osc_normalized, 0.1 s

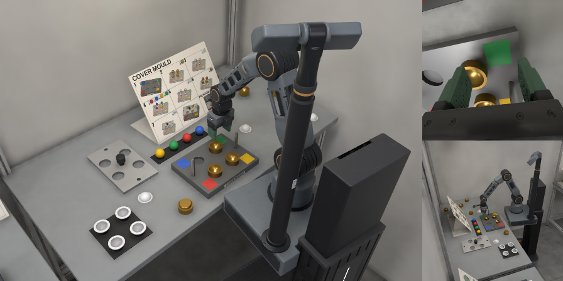R 448 32 967, 5 1 -100, 15 -99 -1, 66. Base. Camera -555 730 1967, 63 -42 -65, -54 -84 1

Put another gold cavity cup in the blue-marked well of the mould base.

[0.090, -0.112, 0.004, -0.001, -0.033, -0.022, -0.41, 0.000, 0.000, 0.000]
